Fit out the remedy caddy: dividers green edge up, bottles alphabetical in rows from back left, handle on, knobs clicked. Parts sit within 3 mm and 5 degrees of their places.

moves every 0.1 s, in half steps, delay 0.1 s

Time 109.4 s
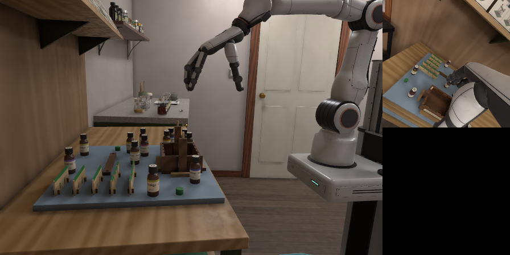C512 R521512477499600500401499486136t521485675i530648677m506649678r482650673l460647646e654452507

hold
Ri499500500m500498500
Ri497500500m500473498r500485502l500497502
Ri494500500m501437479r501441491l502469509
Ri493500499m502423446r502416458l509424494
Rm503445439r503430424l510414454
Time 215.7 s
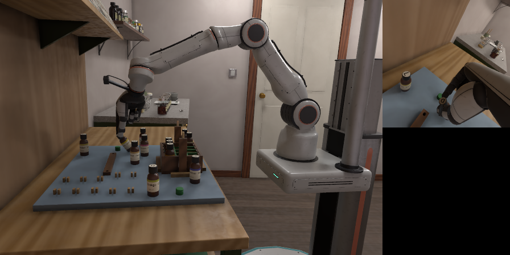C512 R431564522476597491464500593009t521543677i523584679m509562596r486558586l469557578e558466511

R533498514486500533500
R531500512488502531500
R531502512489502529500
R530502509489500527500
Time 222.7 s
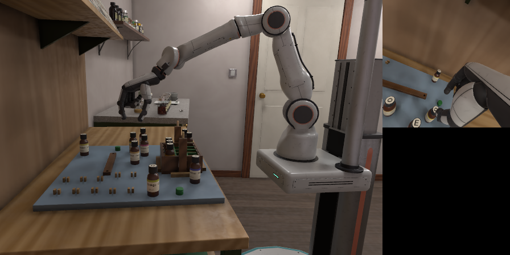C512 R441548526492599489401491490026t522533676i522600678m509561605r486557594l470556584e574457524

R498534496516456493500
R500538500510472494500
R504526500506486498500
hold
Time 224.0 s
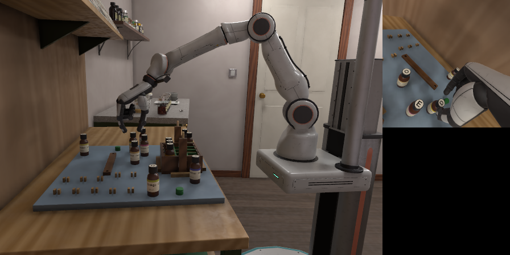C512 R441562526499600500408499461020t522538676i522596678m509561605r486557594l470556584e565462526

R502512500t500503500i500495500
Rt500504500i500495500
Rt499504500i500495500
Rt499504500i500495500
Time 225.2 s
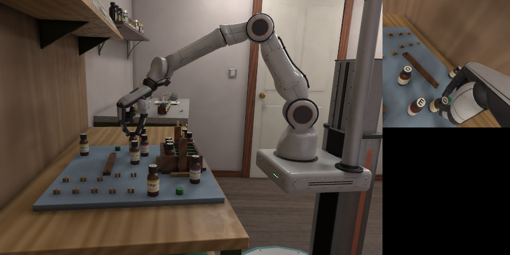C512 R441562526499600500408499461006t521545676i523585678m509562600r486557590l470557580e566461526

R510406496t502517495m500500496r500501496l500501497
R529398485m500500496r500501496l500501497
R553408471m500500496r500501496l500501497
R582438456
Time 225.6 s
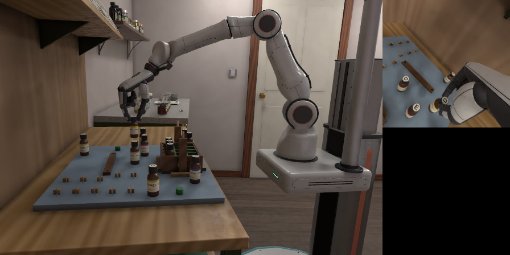C512 R446543523498600500408498461006t521546676i522585678m510562595r486558584l470558576e577456523

R601468447m500501496r500501497l500501497
R609488441
R607500441r499502498l500501498
R593524450m499501498
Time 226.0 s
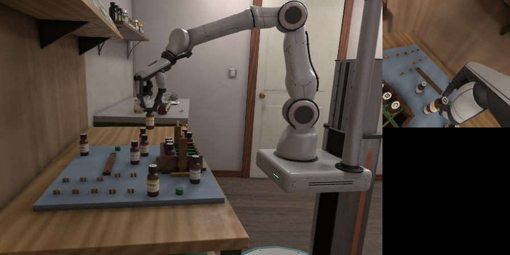C512 R467536512498600500408498461007t521546676i522585678m510563590r486559581l469559573e600450519

R570542465
R543550478r500502499
R518540491
R504524498
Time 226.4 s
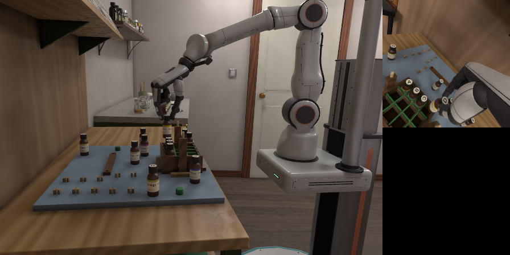C512 R479545505498600500408498461007t521546676i522585678m509564589r486561580l469559572e607450518

hold
hold
R502498500
hold
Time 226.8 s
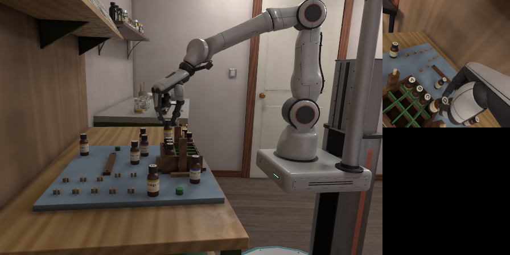C512 R479547505499600500408499461007t521546676i522585678m509564589r486561580l469559572e606450518

hold
hold
R502500500
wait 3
R502504502
R504512502500500502500
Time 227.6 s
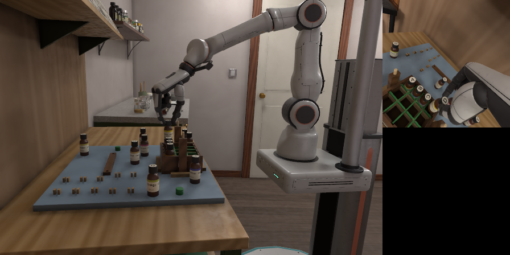C512 R479547505499600500408499461007t521546676i522585678m509564589r486561580l469559572e606450518

R504522502
R502526500498500502500
R500536500
R502542500
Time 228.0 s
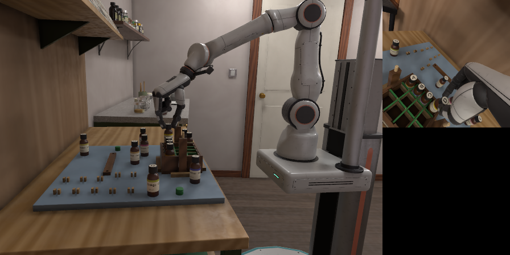C512 R480552505498600499408498461007t521546676i522585678m509564589r486561580l469559572e604450518

R502540500
R502534500
R502522500
R502510500
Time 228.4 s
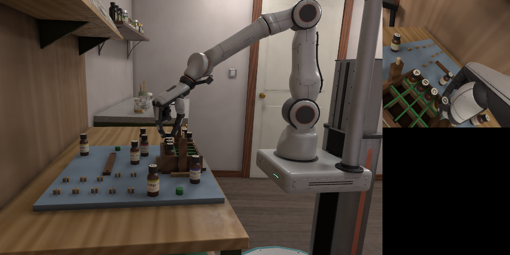C512 R480561505498600499408498461007t521546676i522585678m509564589r486561580l469559572e601450518

hold
R502500502
hold
hold
R500500500t502513497i502487496
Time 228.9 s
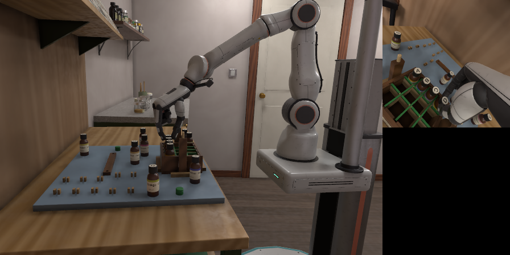C512 R480562505498600499408498461008t521545676i522585678m509564589r486561580l469559572e601450518

R500502500t501504499i501496499
Rt500499500i500501500
Rt500499500
R502498500t500498500i499502500
R502492500t500498500i499502500
R502480502t500495500i499507500m500499502r500499502l500499502
R500466502t500490500i499512500m500500503r500500505
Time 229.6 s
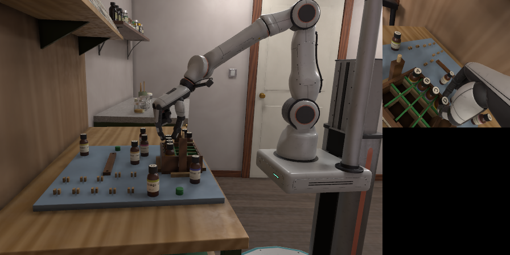C512 R480561505498600499408498461012t521542676i522588678m509564589r486561580l469559572e602450518

R500440502t501492500m500498510r500498505l501497507
R496422502500498500500t500495500i500506500m500499506r500495506l501498504
R482424509502490500500m500499510r500496506l501498507
R463444516502482498500m500500507r500498505l501499506
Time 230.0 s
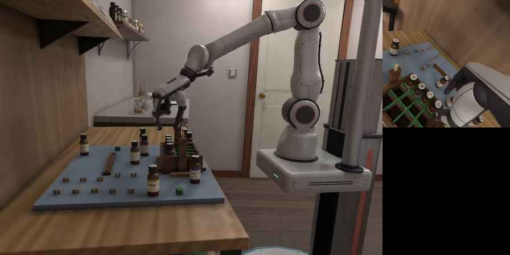C512 R479547505497600499409497460026t521534676i521600678m509562597r486557587l469556578e606450518

R439478527500474496500m500500507
R420508536500466498500r500500503
R418542536500464498500m500501502l500500502
R426562532500466500500r500501502
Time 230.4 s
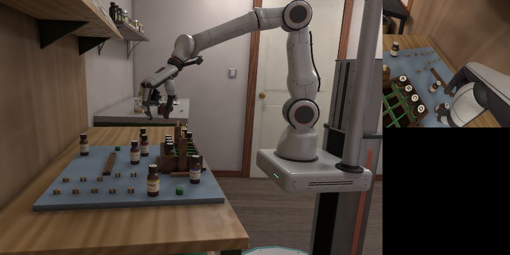C512 R465544511499600500419499441026t521533676i521600678m509561604r486556592l470555584e585453522

R447560523498476500500r500501502
R469542517498486502500
R488518507500494502500
hold
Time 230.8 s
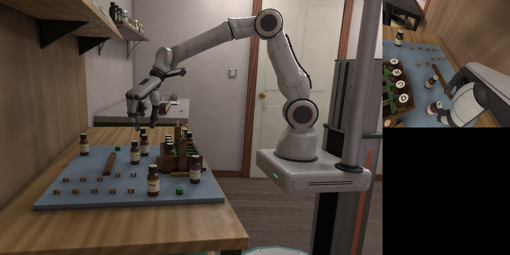C512 R455555516500600500430500429027t521533676i521600678m509562605r486557594l469555585e571459525

hold
hold
R502514500t500505500i500494500
R502530500500500502500
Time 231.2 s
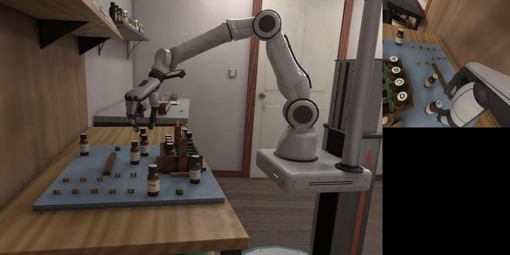C512 R455556516500600500430500429026t521533676i521600678m509562605r486557594l469555585e570459525

R502536500i500494500
R502528500t500504500i500494500
R504520500i500494500
R504514500t500504500i500494499
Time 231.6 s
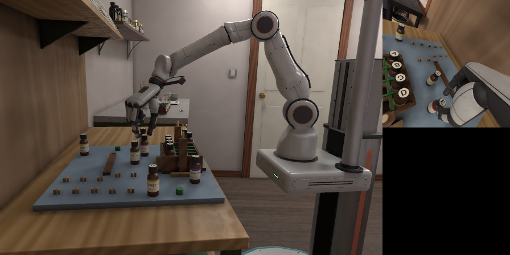C512 R455563516499600500430499429017t521539676i522592679m509562605r486557594l469555585e569460525

Rt500504500i500493500
Rt500504500
Rt500504500i500495500
Rt500502500
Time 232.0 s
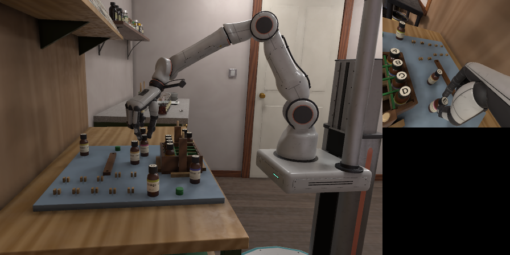C512 R455564516499600500430499429009t521543677i522585679m509562605r486557594l469555585e568460526

Rt501509498i502490497m500500497r500500497l501500497
Rt502515495i503484494m500499495r500500496l501501496
Rt502518495i503483494r500500496
R502492500t501519495i502482494m500500495r500500496l501501496
R502478500m500500495r500500496
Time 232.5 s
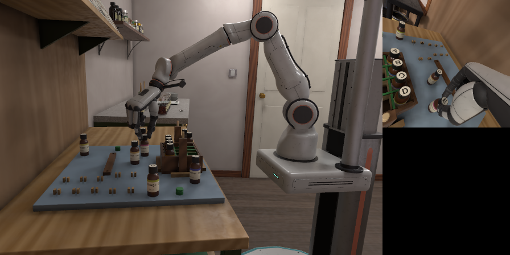C512 R455564516499600500430499429007t522544676i523583678m509561601r486557590l470556581e569460525

R504460500t501518495i503482494r500500496l501501497
R510434492m500500496r500501496l500501497
R521408479m500500496r499501496l500501497
R544396458
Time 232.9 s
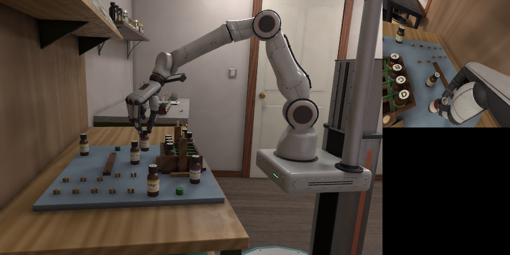C512 R456554515499600500430499429007t521544677i522583678m509562595r487557585l470558577e575457524

R565400437m500500496r499501497l500501497
R580424424
R586450416m500501497r500502498l500501497
R588478412
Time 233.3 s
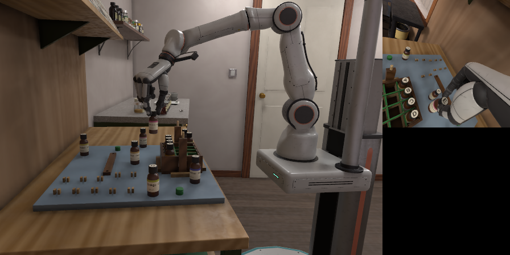C512 R470536501498600500430499429007t521544677i522583678m509562591r486558581l469559574e594451519

R590494410m500502498r500502498
R584504418
R571510431
R550534452
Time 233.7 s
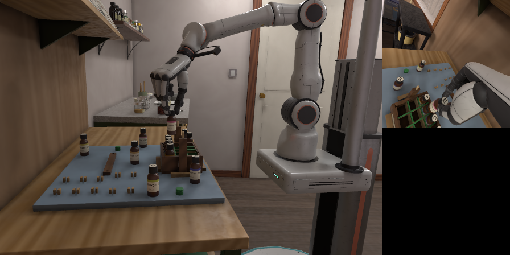C512 R488535482498600501430499429008t521544677i522583678m510565589r486560580l469559572e611450518

R529554471
R513556489
R504544496
R502522502
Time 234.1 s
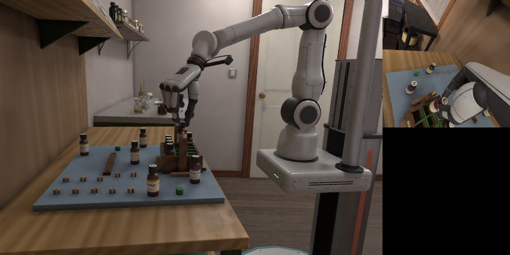C512 R494545476499600500430499429008t521544677i522583678m510565589r486560579l469559572e611450518

hold
hold
hold
R500506502
